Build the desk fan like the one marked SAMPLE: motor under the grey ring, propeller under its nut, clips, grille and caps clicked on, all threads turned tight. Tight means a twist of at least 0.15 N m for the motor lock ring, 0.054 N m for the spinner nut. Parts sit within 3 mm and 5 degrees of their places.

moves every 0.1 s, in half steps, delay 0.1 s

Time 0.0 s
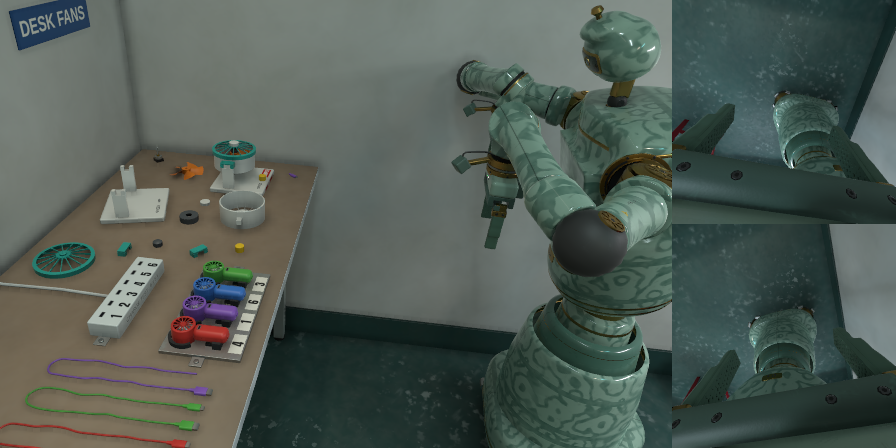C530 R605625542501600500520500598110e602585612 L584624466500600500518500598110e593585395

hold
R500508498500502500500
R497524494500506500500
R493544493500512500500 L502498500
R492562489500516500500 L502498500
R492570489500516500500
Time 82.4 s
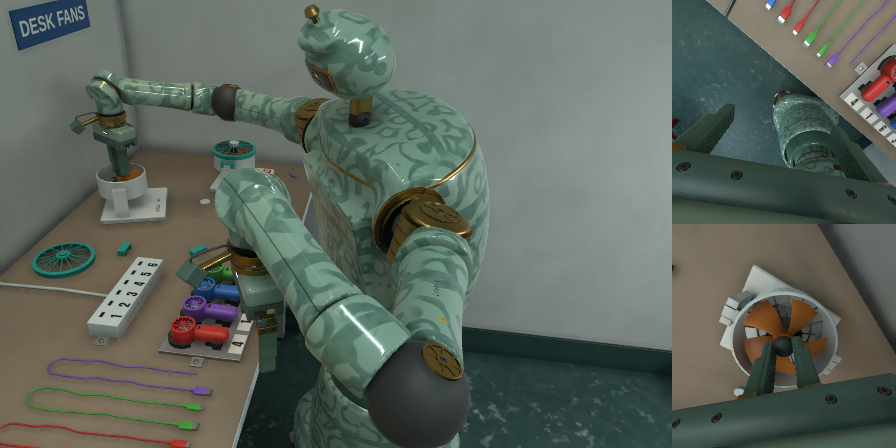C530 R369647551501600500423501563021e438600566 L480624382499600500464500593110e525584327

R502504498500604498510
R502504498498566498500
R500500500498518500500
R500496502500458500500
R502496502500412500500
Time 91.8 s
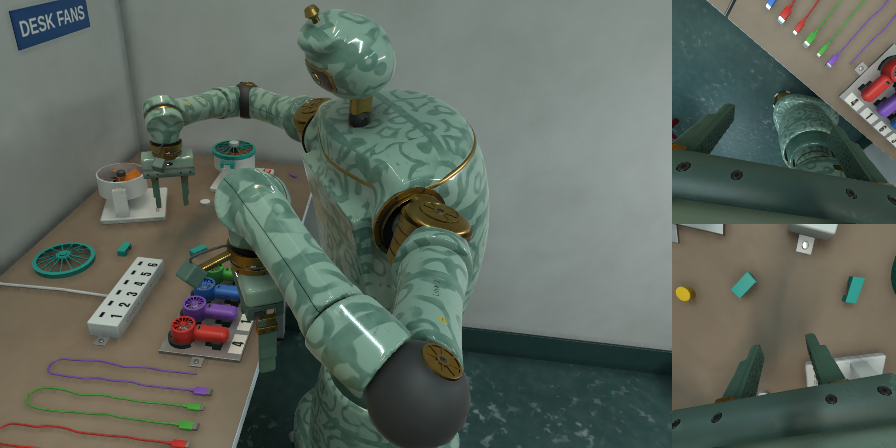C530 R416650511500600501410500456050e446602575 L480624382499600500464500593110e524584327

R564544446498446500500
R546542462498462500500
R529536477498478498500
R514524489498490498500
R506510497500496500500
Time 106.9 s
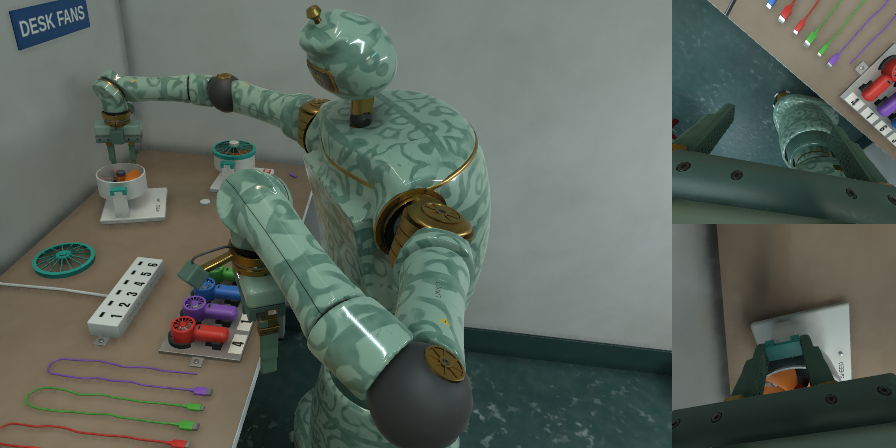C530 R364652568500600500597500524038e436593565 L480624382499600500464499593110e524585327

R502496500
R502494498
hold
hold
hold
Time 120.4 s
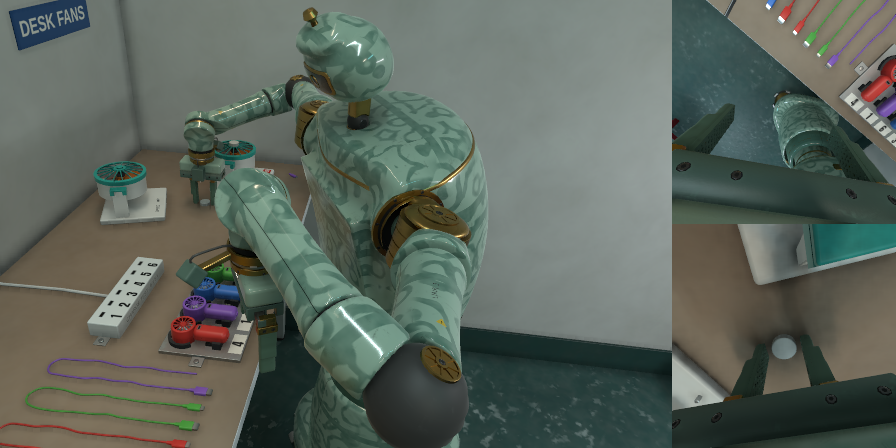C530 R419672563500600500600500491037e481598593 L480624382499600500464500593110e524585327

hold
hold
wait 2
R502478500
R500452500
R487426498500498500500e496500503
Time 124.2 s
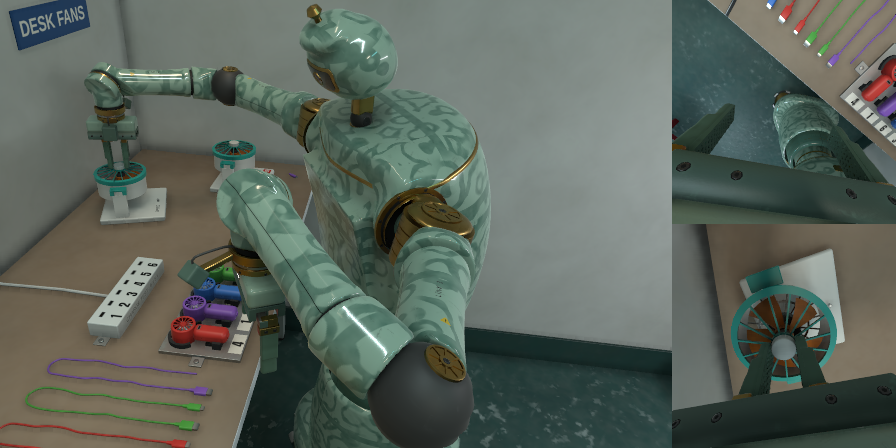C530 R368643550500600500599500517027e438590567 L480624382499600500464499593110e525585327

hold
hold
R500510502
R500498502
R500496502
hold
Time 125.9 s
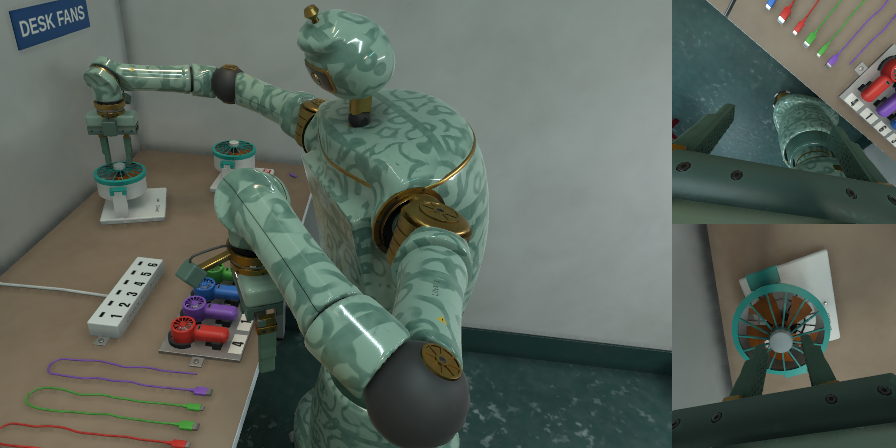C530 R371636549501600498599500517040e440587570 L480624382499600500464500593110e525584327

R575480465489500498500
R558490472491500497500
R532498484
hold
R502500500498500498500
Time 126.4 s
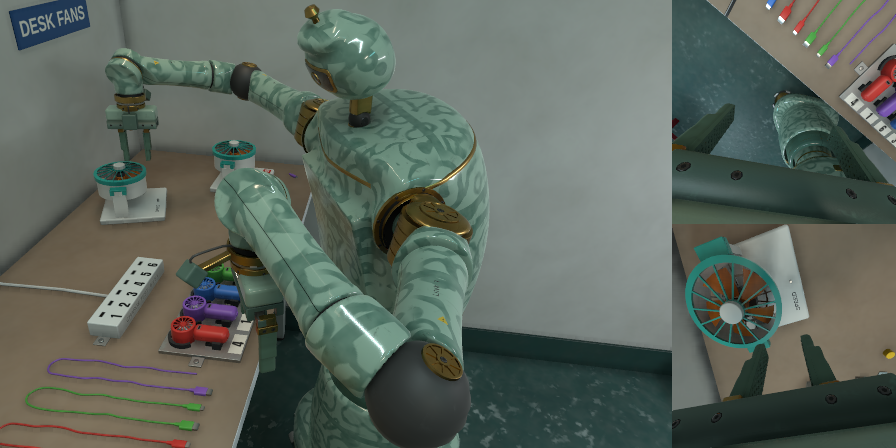C530 R384633542502600492598500517040e448588576 L480624382499600500464500593110e525584327

R502500500
hold
B499501500
B495506500
B488516500
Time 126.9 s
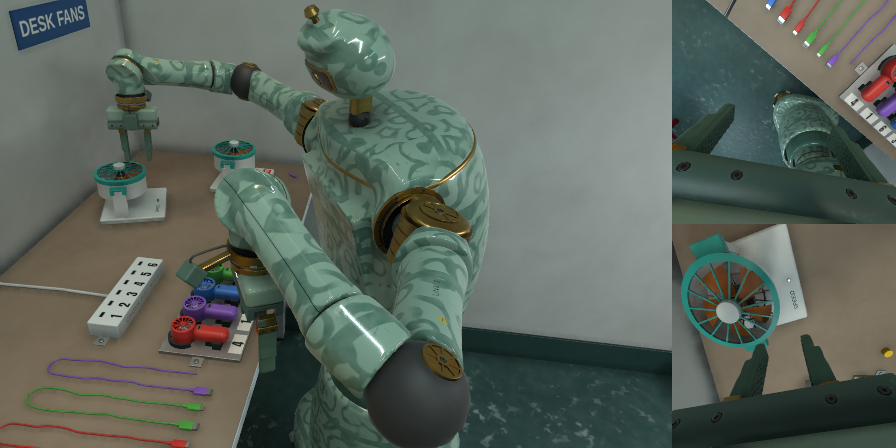C530 R385633542503600491598499517040e449589576 L480624382500600500464500593110e526584326

B481527499
B477533499
B476533499
B480527499
B488517499
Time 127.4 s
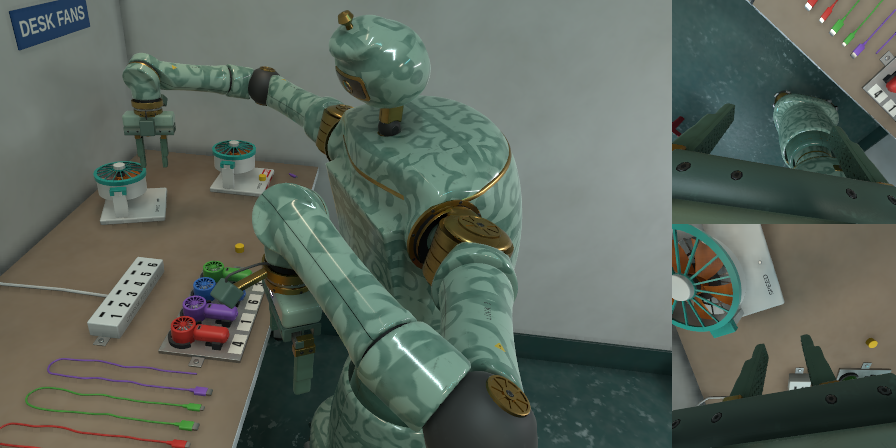C530 R399633533502600491599499517040e462589568 L494624373499600500464499593110e538584318

hold
hold
hold
hold
hold
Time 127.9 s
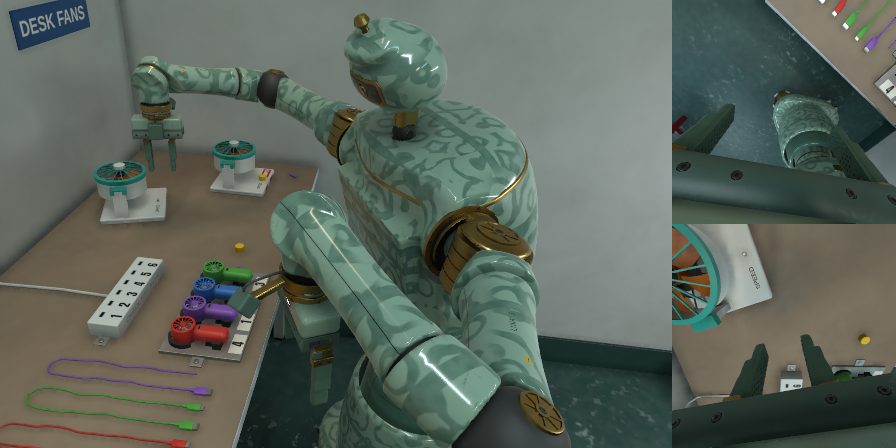C530 R403633531502600491599499517040e466589565 L497624370499600500464500593110e542584315

hold
hold
hold
hold
R523510490496500501500
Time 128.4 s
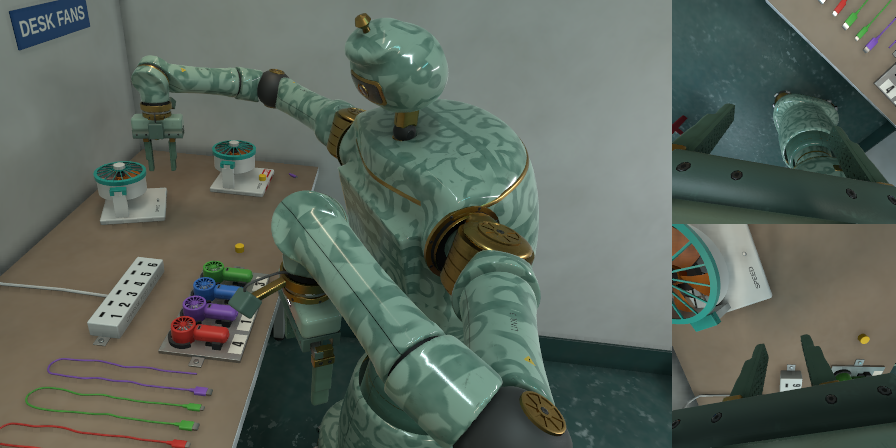C530 R403633531502600491599499517040e466589565 L497624370499600500464500593110e542584315

R545522480494500499500
R570534468489500498500
R588542459486500498500
R597548453483500497500
R605554452483500497497
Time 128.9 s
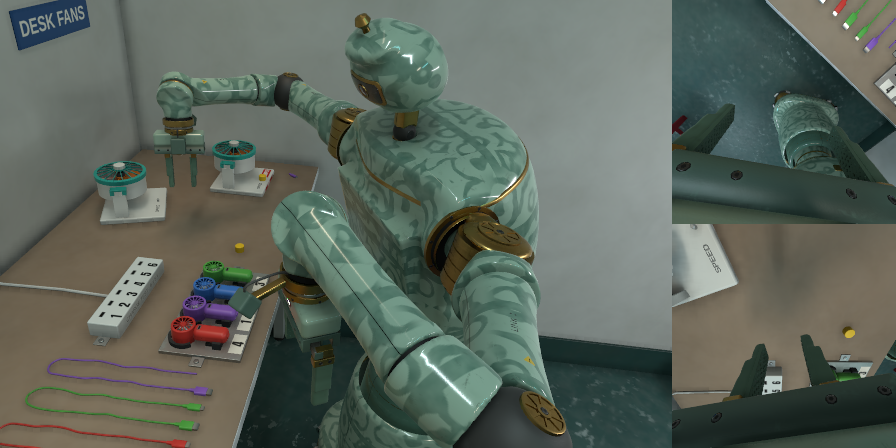C530 R422643522503598482599500517040e478593573 L497624370499600500464500593110e542585315

R603554450483500497500
R601556450483500497500
R597556451485498496500
R588554455485498496500
R563546465489500498500
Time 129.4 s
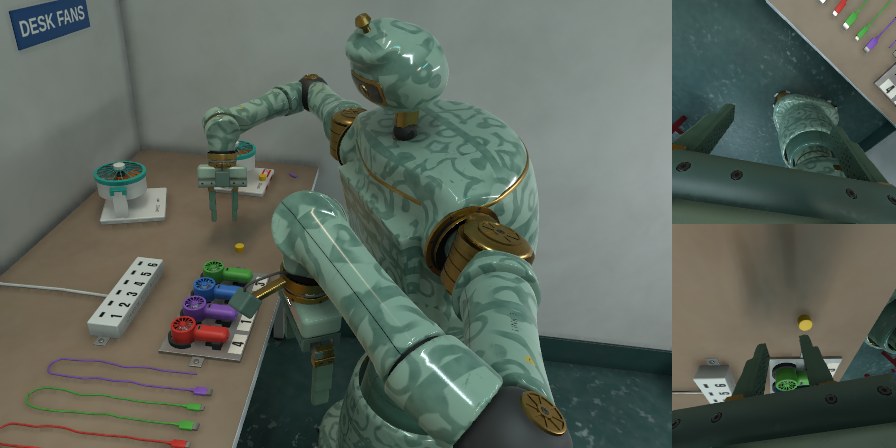C530 R447657509505595469598500518037e491594579 L498624370499600500464500593110e542584315

R538536475493500497500
R518520489496500499500
hold
R502498500
hold
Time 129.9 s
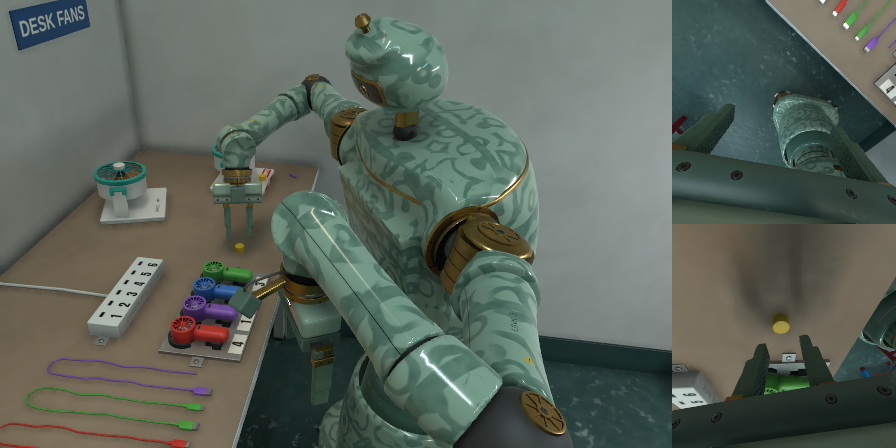C530 R452662506506594466598500517037e492594579 L498624370499600500464500593110e542584315

R500502500
R499514504
R499526506
R499530506
R501528504
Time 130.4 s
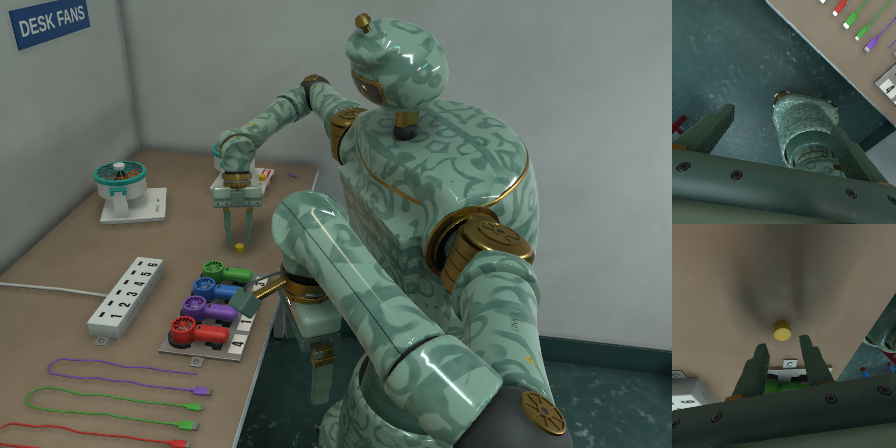C530 R452666507506594466598500518037e492594579 L497624370499600500464500593110e542584315

R500524502
R500520502
hold
R500502500
hold
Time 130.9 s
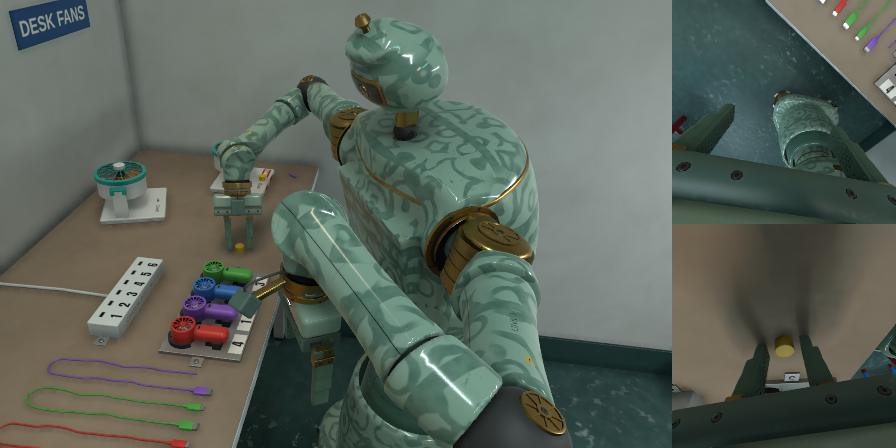C530 R451671507506594466598500518037e490594578 L498624370499600500464500593110e542584315

R502500500500500500475
hold
hold
hold
R500498500
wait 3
R499478506500502500500e513504506
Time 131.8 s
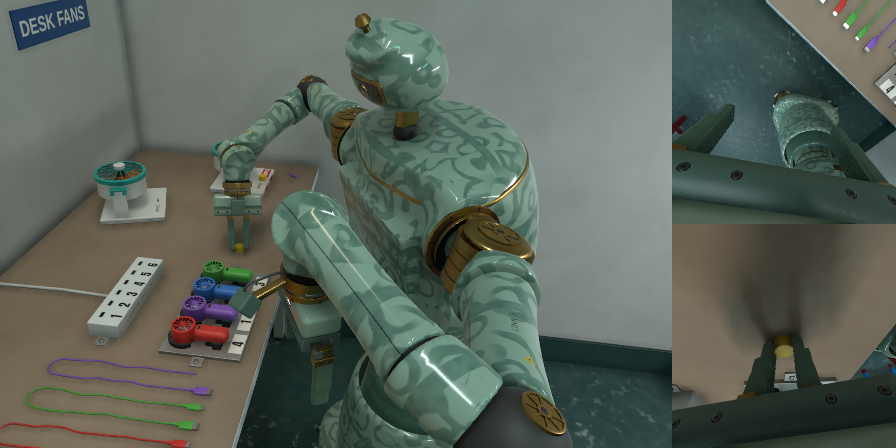C530 R452671507506594466598500518021e490594578 L497624370499600500464500593110e542584315

R492454514500506500500e524504510
R471440533500520500500
R446440554500536500500
R425450570500552498500
R408460577500564498500
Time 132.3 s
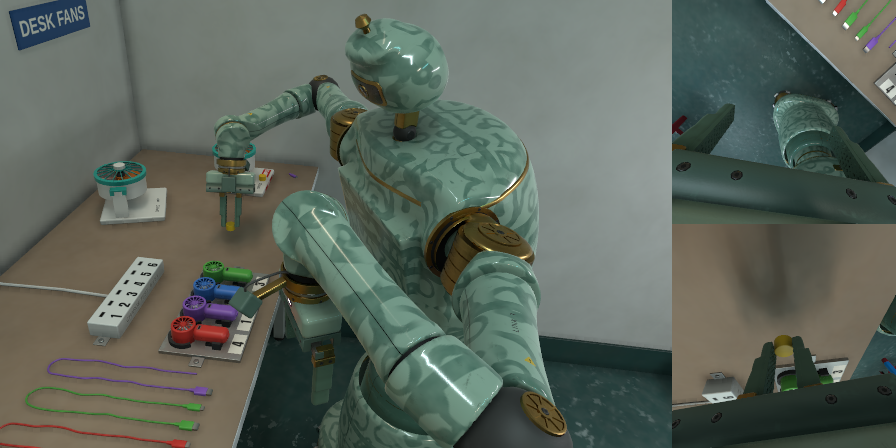C530 R441657518498594465600500492021e498594580 L498624370499600500464500593110e542585315

R400472578502570500500
R396480579502574502500
R392488579502578502500
R392496581500578502500
R393506577500576502500
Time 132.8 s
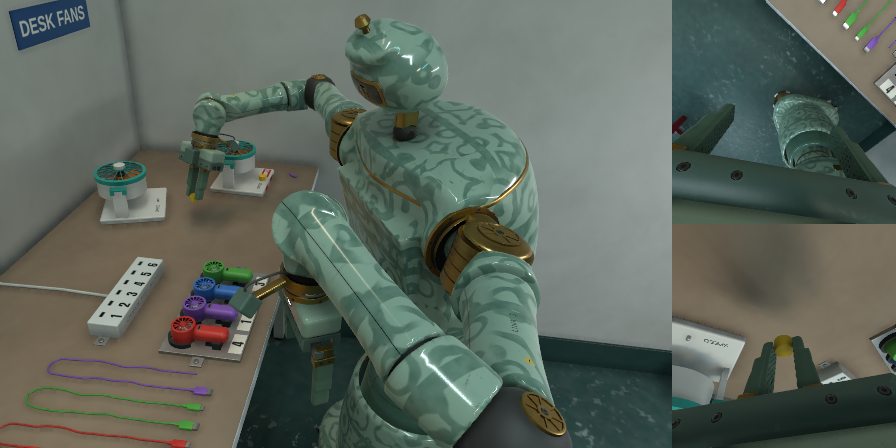C530 R414653539478594474573499432021e492594579 L497624370499600500464500593110e542585315

R393512575502574502500
R404520565502566502500
R422526552502552502500
R443530534502536502500
R462530517502520502500
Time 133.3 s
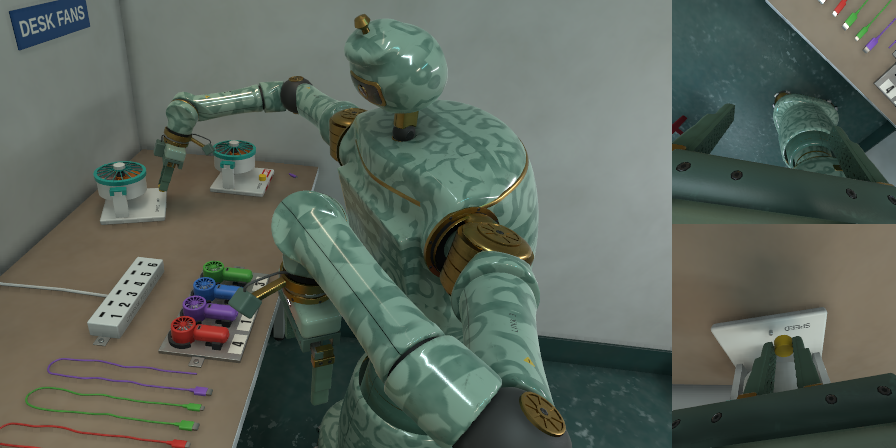C530 R392657554468594489530499405021e481595574 L497624370499600500464500593110e542585315

R483518505502508502500
R496506501
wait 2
R500500500
hold
R500506502
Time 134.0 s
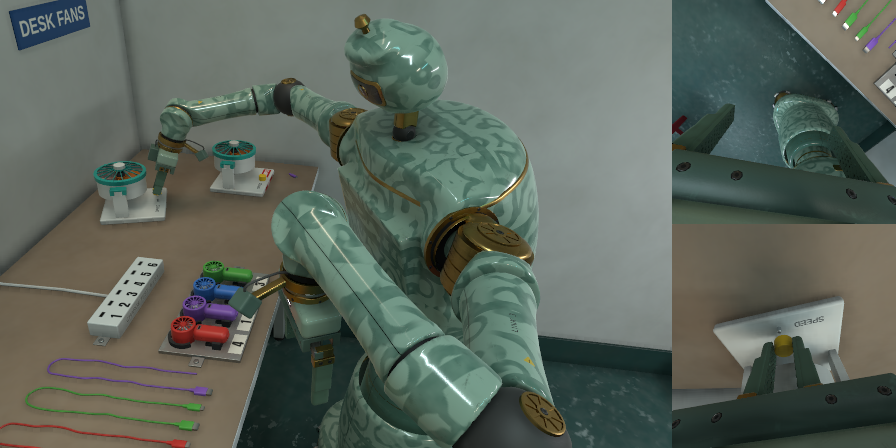C530 R389661555467594492525500403021e476596572 L497624370499600500464500593110e542585315

R499518506
R497524507
R498522502
R500518500
R502516500
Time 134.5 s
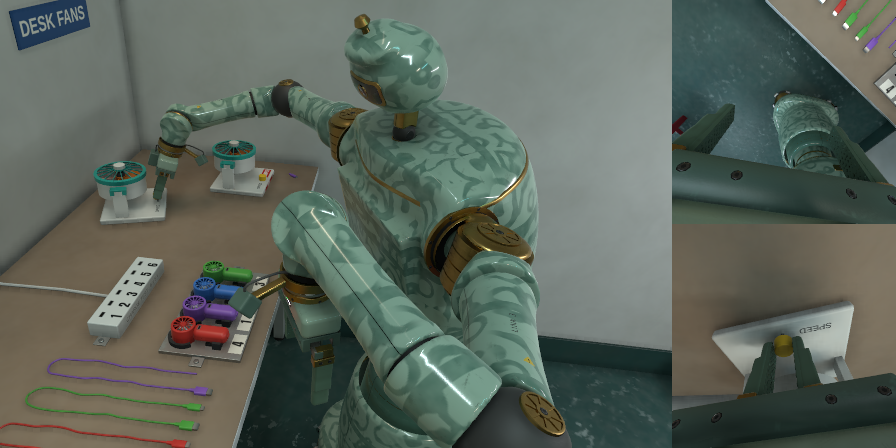C530 R388665556467594492525500403021e475596571 L497624370499600500464500593110e542585315

R502516500
R500508500500500498500
hold
hold
R500510500
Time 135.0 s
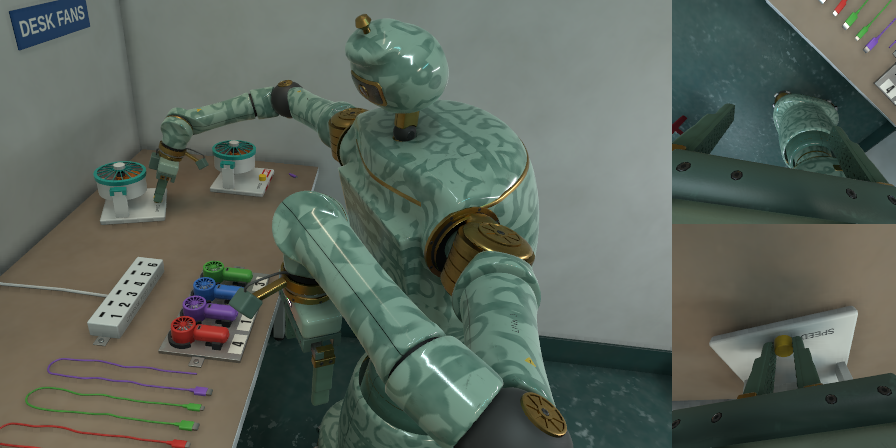C530 R388667556467594492525500403021e475597571 L498624370499600500464500593110e542585315

R500516500
R500522500
R500528500
R500530500
R500532500
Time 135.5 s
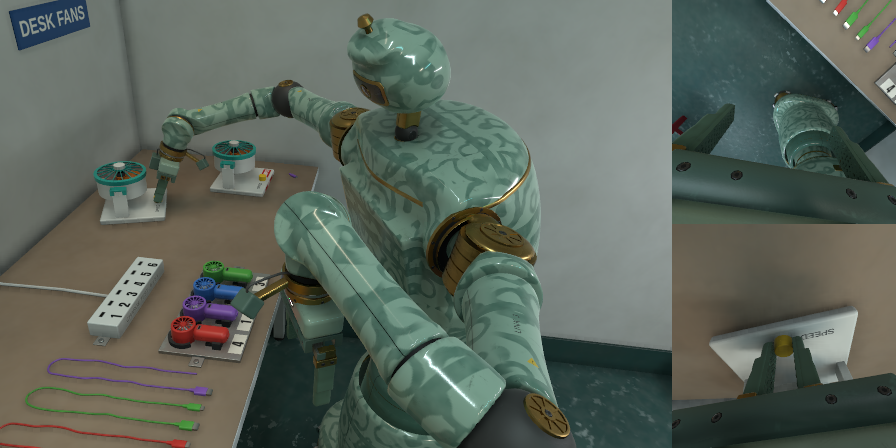C530 R388667556466594492525500403021e475597571 L498624370499600500464499593110e542585315

hold
hold
hold
R502512500
R500500500
